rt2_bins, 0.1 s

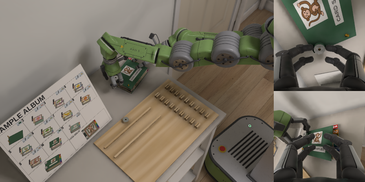R 578 423 71, 44 72 -54, 41 -69 -60, 22, tips 18 -19 147, 18 19 146, -18 18 146, -18 -19 146. L 585 568 36, 0 0 -100, -99 13 0, 29, tips 18 22 131, 18 -23 131, -18 -23 131, -18 23 131. Base. Camera -231 1064 1236, 47 -37 -80, -63 -78 -1

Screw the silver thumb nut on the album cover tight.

0 128 128 128 128 128 128 211 128 128 128 128 128 128 128 128 128 128 128 128 128 128 128 128 128 128 214 128 128 128 128 129 128 128 129 128 128 127 128 128 128 128
